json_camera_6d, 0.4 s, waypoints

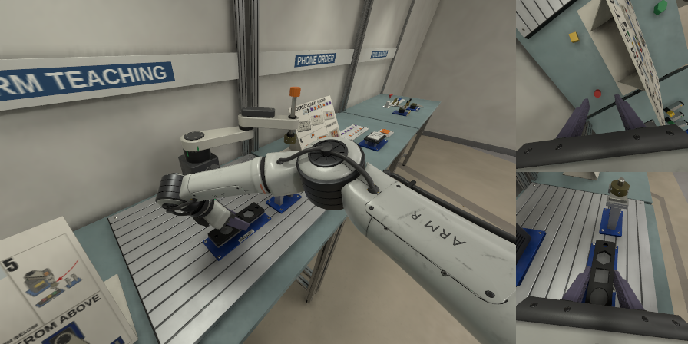R -63 152 591, 42 43 80, 71 40 -59, 54. L -623 166 256, -13 85 52, 37 52 -77, 61. Base. Camera 506, 0 -83 -56
{"right": {"position": [-0.063, 0.152, 0.591], "rotation": [0.573, -0.807, 0.140, 0.705, 0.400, -0.586], "gripper": 0.054}, "left": {"position": [-0.623, 0.166, 0.256], "rotation": [0.919, -0.093, 0.382, 0.372, 0.523, -0.767], "gripper": 0.061}, "base": [0.000, 0.000, 0.000]}

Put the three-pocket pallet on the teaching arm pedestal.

{"right": {"position": [-0.062, 0.160, 0.596], "rotation": [0.578, -0.805, 0.136, 0.699, 0.403, -0.591], "gripper": 0.044}, "left": {"position": [-0.623, 0.166, 0.256], "rotation": [0.919, -0.093, 0.382, 0.372, 0.522, -0.768], "gripper": 0.061}, "base": [0.000, 0.000, 0.000]}
